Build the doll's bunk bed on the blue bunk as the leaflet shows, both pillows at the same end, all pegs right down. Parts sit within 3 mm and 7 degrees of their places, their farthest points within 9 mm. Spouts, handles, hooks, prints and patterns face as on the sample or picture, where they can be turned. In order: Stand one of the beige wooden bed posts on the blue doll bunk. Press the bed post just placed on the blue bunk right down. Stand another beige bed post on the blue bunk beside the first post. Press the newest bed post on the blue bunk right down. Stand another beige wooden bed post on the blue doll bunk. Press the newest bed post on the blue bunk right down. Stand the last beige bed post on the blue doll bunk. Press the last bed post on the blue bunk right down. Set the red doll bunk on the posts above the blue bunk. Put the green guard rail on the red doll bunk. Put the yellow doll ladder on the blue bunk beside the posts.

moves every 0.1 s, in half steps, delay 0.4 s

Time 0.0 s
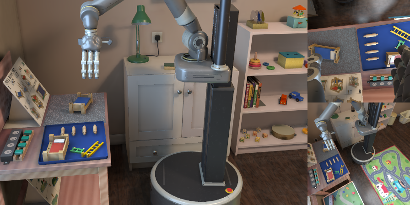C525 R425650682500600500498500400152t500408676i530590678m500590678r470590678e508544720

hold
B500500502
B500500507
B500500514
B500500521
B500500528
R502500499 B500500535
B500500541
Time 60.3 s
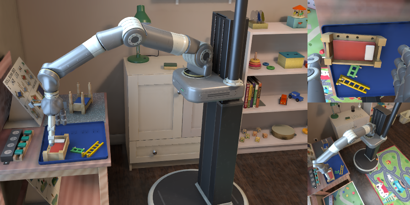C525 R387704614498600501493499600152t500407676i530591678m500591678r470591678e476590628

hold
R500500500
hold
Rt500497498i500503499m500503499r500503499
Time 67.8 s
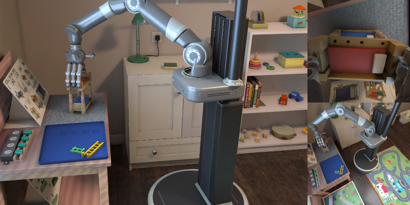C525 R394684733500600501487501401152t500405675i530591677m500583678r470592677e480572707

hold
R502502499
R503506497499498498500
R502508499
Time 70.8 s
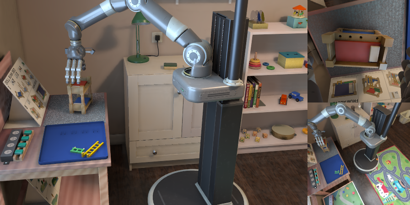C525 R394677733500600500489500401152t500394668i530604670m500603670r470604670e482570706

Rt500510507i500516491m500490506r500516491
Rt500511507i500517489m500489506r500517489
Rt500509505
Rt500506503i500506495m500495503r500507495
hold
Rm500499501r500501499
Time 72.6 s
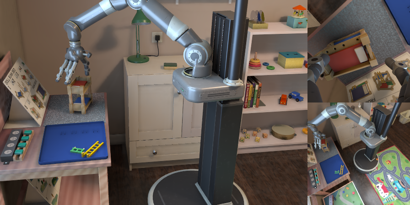C525 R396676720500600500442500419119t500425676i530622660m500568678r470625657e482565697

R506510441498568501500t500509500m500488500
R507512442500568500500t500510500m500488500
R509514441500570500500t500510500m500488500
R508512440500570500500t500510500m500488500
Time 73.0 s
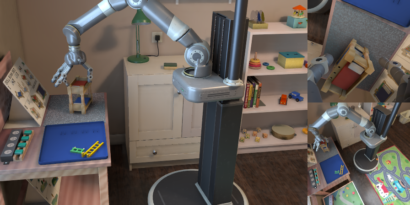C525 R398678707500600501408500461096t500433676i530622660m500553678r470625657e482562686

R508512440499570498500t500509500m500488500
R506514441500570500500t500512500m500488500
R509514441500570500500t500512500m500489500
R508514440500568500500t500512500m500495500
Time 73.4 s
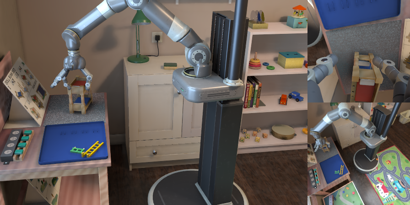C525 R399680694500600501401499513072t500443676i530622660m500539678r470625657e482561676

R508514440500568500500t500512500m500496500
R508516440500570500500t500512500m500498500
R507516442498570501500t500513500
R507516442498570501500t500513500
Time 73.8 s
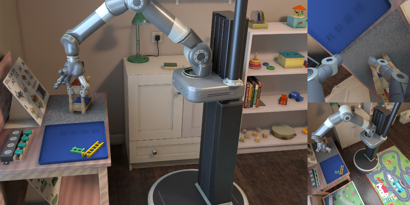C525 R401683681500600500422500562047t500455676i530622660m500525678r470625657e482561665

R507518442500570500500t500506498i500502498m500489497r500498502
R508518440500570500500t500503500i500503497m500499500r500501500
R506518438500568500500t500506498i500502498m500493498r500499501
R508520440500568500500t500513496i500499501m500486494r500496504
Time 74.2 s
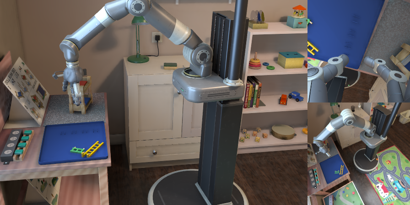C525 R402687668500600500465500594030t500468676i530622660m500521678r470625657e483563653

R508520440500570500500t500501500i500503497m500501500r500499500
R509522441500570500500t500499501i500505496m500508502r500502498
R507522442501570502500
R506524441500570500500
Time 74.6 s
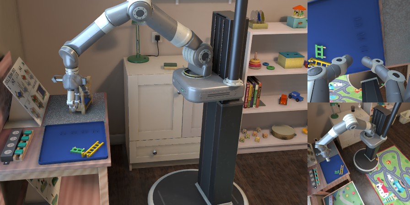C525 R404691654500600500518500598018t500475675i530621660m500517677r470625657e485567641

R508526440500570500500i500501499
R506528441500570500500
R508532440500570500500
R508538440500568503500
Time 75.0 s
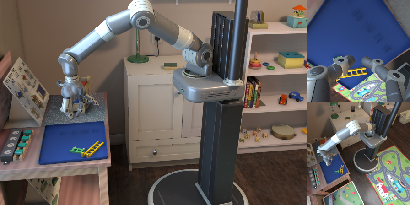C525 R405695641500600500566500575016t500479675i530623658m500518677r470624657e487572628

R509544441500568503500
R508550450500562500500
R504554458500550500500
R502546470498534501500
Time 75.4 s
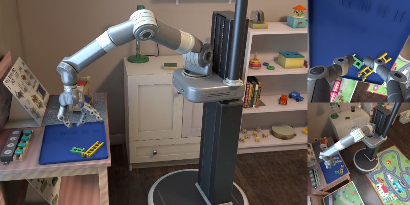C525 R407702628500600500595500530019t500478675i530625657m500520678r470625657e490581616

R503530485498520501500
R501514494
hold
R500500500500500500500
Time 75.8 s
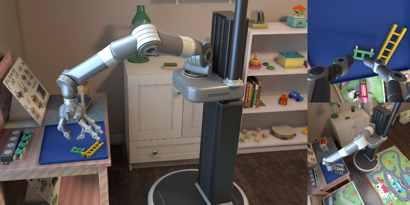C525 R408712617500600501599500484019t500478675i530625657m500520678r470625657e493593606

hold
hold
R501516502
R503530500
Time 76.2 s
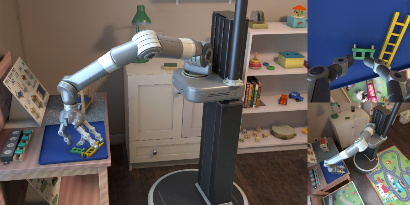C525 R408717614500600500597500475019t500478675i530625657m500520678r470625657e493597604

R503528500
R500516500
R500506500
hold
hold
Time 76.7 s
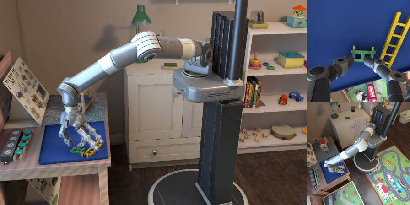C525 R408720614500600500597500475019t500478675i530625657m500520678r470625657e492599604

hold
Rt500504501m500496501
hold
Rm500496500
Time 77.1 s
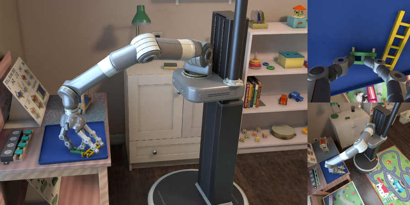C525 R409722614500600500597500475019t500478675i530625657m500520678r470625657e492600604

Rt500505500m500494500
Rt500506500m500494500
Rt500506500
Rt500503498m500496498r500499501
Rt500506497i500496504m500492496r500495505
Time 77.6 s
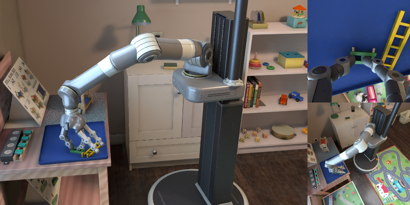C525 R409722614500600500597500475013t500481676i530625657m500518678r470625657e492600604

Rt500507496i500493506m500490495r500493506
Rt500507497i500493506r500493506
R500498500i500492506r500492506
R500490500i500492506r500492506
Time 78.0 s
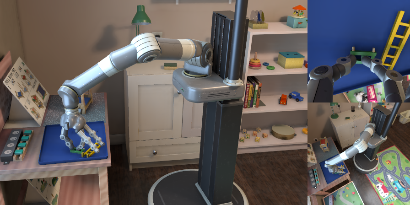C525 R408722614500600500597500475010t500483677i530625657m500516679r470625657e492600604

R500476500i500492506r500492506
R500462500i500492505r500492505
R500466500i500492505r500492505
R500484500i500493504r500493504
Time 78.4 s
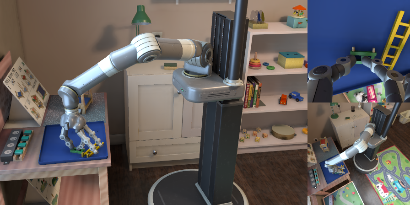C525 R409722614500600500597500475010t500482676i530616664m500516678r470616664e492600604

Ri500492504r500493504
hold
Ri500494503r500495503
R503488507497500500500i500494503r500496502
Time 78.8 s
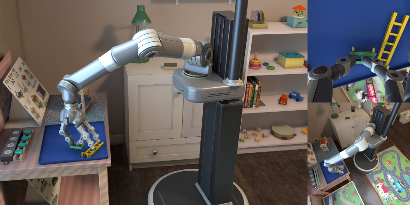C525 R409715614499600500597501475010t500482676i530606671m500516678r470606671e493596604

R508468516493500501500
R522446539485500504500e514436520
R536432569474500506500e514406545
R543430594464502509500i500499500r500499500
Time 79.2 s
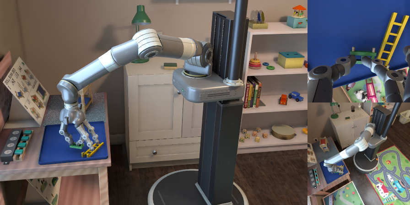C525 R409715614500600500597500475010t500482676i530599674m500516678r470600674e493596604

R545438613458506511500
R545450618455512511500
R541462616456520513500r500498501
R534468614457528514500
